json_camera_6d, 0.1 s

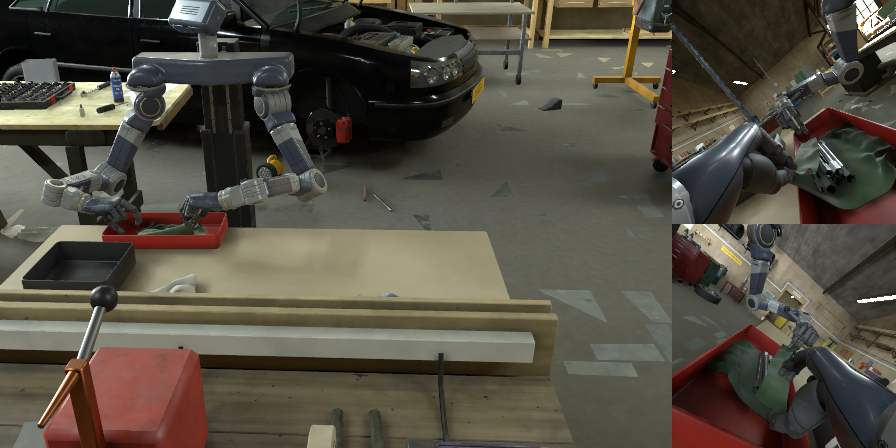R -639 5 2034, 55 77 33, 84 -48 -27, 51, tips 15 14 124, 24 80 126, 6 80 125, -10 40 66, -21 39 59. L -447 -10 1983, -57 73 38, 82 53 21, 0, tips 16 -37 125, 25 -46 124, 6 -44 123, -10 -43 56, -22 -42 51. Base. Camera 1744, -1 -90 -43
{"right": {"position": [-0.639, 0.005, 2.034], "rotation": [0.054, -0.425, 0.904, 0.836, -0.476, -0.273], "gripper": 0.051, "thumb": [0.015, 0.014, 0.124], "index": [0.024, 0.080, 0.126], "middle": [0.006, 0.080, 0.125], "ring": [-0.010, 0.040, 0.066], "little": [-0.021, 0.039, 0.059]}, "left": {"position": [-0.447, -0.010, 1.983], "rotation": [0.050, -0.427, 0.903, 0.823, 0.530, 0.206], "gripper": 0.000, "thumb": [0.016, -0.037, 0.125], "index": [0.025, -0.046, 0.124], "middle": [0.006, -0.044, 0.123], "ring": [-0.010, -0.043, 0.056], "little": [-0.022, -0.042, 0.051]}, "base": [0.000, 0.000, 0.000]}

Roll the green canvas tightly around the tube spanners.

{"right": {"position": [-0.639, 0.005, 2.034], "rotation": [0.054, -0.425, 0.904, 0.836, -0.476, -0.273], "gripper": 0.051, "thumb": [0.015, 0.014, 0.124], "index": [0.024, 0.080, 0.125], "middle": [0.006, 0.080, 0.125], "ring": [-0.010, 0.040, 0.065], "little": [-0.021, 0.039, 0.059]}, "left": {"position": [-0.447, -0.010, 1.983], "rotation": [0.049, -0.427, 0.903, 0.823, 0.530, 0.206], "gripper": 0.001, "thumb": [0.018, -0.067, 0.113], "index": [0.019, -0.036, 0.119], "middle": [0.004, -0.035, 0.117], "ring": [-0.010, -0.043, 0.056], "little": [-0.022, -0.042, 0.051]}, "base": [0.000, 0.000, 0.000]}
